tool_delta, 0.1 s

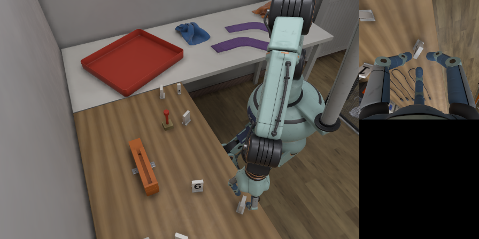R 186 778 359, 0 100 0, 91 0 -42, 36, tips 0 -26 146, 23 13 147, -22 13 147. Base. Camera 879, -2 75 66, 100 3 0

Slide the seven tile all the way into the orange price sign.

R500500509500500500499t500500500i500500499m500500499 B500500500
